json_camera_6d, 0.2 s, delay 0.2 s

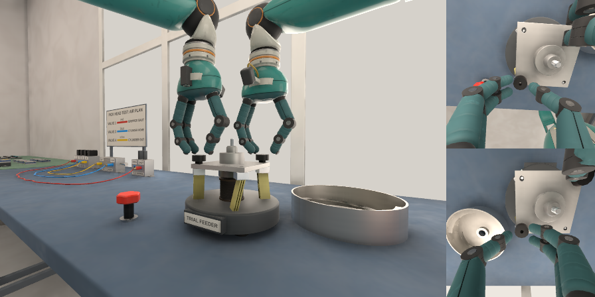R 80 -6 392, 0 100 2, -86 -1 50, 26, tips 0 -22 146, 12 21 147, -12 21 147. L -44 -5 368, 0 100 2, 84 1 -54, 25, tips 0 22 145, 12 -21 146, -12 -21 146. Base. Camera 143, 0 -100 -2
{"right": {"position": [0.080, -0.006, 0.392], "rotation": [-0.505, 0.015, -0.863, -0.863, -0.011, 0.505], "gripper": 0.026, "thumb": [0.000, -0.022, 0.146], "index": [0.012, 0.021, 0.147], "middle": [-0.012, 0.021, 0.147]}, "left": {"position": [-0.044, -0.005, 0.368], "rotation": [0.542, -0.017, 0.840, 0.841, 0.012, -0.542], "gripper": 0.025, "thumb": [0.000, 0.022, 0.145], "index": [0.012, -0.021, 0.146], "middle": [-0.012, -0.021, 0.146]}, "base": [0.000, 0.000, 0.000]}

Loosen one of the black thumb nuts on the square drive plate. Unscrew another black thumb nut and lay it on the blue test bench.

{"right": {"position": [0.079, 0.009, 0.392], "rotation": [-0.505, 0.015, -0.863, -0.863, -0.013, 0.505], "gripper": 0.004, "thumb": [0.000, -0.016, 0.146], "index": [0.012, 0.014, 0.147], "middle": [-0.012, 0.012, 0.147]}, "left": {"position": [-0.043, 0.009, 0.367], "rotation": [0.542, -0.018, 0.840, 0.841, 0.012, -0.541], "gripper": 0.017, "thumb": [0.000, 0.021, 0.145], "index": [0.012, -0.013, 0.146], "middle": [-0.012, -0.013, 0.146]}, "base": [0.000, 0.000, 0.000]}
